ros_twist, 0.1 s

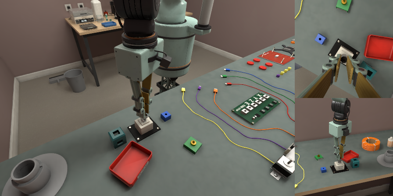R 519 437 110, 0 0 -100, 91 40 0, 18. Camera 718 767 487, -42 -64 -64, -83 56 -1

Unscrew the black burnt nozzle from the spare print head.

twist: {linear: {x: 0.000, y: 0.000, z: 0.010}, angular: {x: 0.00, y: 0.00, z: 1.36}}
gripper: {position: 0.009}
